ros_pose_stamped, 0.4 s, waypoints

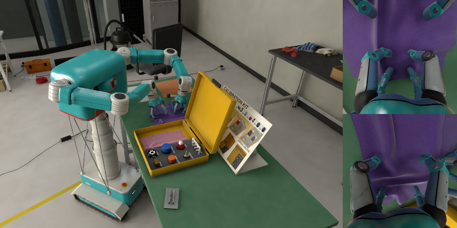R 374 170 26, 20 22 -96, 98 -11 17, 96, tips 0 -55 123, 54 0 123, 0 55 124, -56 0 123. L 467 252 18, -18 -13 -98, -98 5 17, 47, tips 0 30 123, 30 0 123, 0 -31 123, -34 0 124. Base. Camera 1100 -1032 952, -39 73 -56, 89 46 -1
right_pose: {position: {x: 0.3743, y: 0.1700, z: 0.0256}, orientation: {x: -0.731, y: -0.666, z: -0.148, w: 0.015}}
right_gripper: {position: 0.0959}
right_thumb: {thumb_x: 0.0000, thumb_y: -0.0546, thumb_z: 0.1232}
right_index: {index_x: 0.0544, index_y: 0.0000, index_z: 0.1233}
right_middle: {middle_x: 0.0000, middle_y: 0.0547, middle_z: 0.1235}
right_ring: {ring_x: -0.0565, ring_y: 0.0000, ring_z: 0.1227}
left_pose: {position: {x: 0.4667, y: 0.2520, z: 0.0182}, orientation: {x: 0.687, y: -0.718, z: -0.017, w: 0.109}}
left_gripper: {position: 0.0473}
left_thumb: {thumb_x: 0.0000, thumb_y: 0.0296, thumb_z: 0.1234}
left_index: {index_x: 0.0297, index_y: 0.0000, index_z: 0.1231}
left_middle: {middle_x: 0.0000, middle_y: -0.0311, middle_z: 0.1232}
left_ring: {ring_x: -0.0336, ring_y: 0.0000, ring_z: 0.1238}
base: {forward: 0.0000, left: 0.0000, turn_left: 0.000}

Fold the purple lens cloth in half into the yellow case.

right_pose: {position: {x: 0.3684, y: 0.1773, z: 0.0229}, orientation: {x: -0.731, y: -0.664, z: -0.158, w: 0.022}}
right_gripper: {position: 0.0961}
right_thumb: {thumb_x: 0.0000, thumb_y: -0.0542, thumb_z: 0.1231}
right_index: {index_x: 0.0542, index_y: 0.0000, index_z: 0.1233}
right_middle: {middle_x: 0.0000, middle_y: 0.0550, middle_z: 0.1235}
right_ring: {ring_x: -0.0550, ring_y: 0.0000, ring_z: 0.1233}
left_pose: {position: {x: 0.4667, y: 0.2591, z: 0.0141}, orientation: {x: 0.688, y: -0.717, z: -0.020, w: 0.111}}
left_gripper: {position: 0.0331}
left_thumb: {thumb_x: 0.0000, thumb_y: 0.0219, thumb_z: 0.1214}
left_index: {index_x: 0.0202, index_y: 0.0000, index_z: 0.1211}
left_middle: {middle_x: 0.0000, middle_y: -0.0206, middle_z: 0.1211}
left_ring: {ring_x: -0.0217, ring_y: 0.0000, ring_z: 0.1213}
base: {forward: -0.0001, left: 0.0000, turn_left: -0.001}
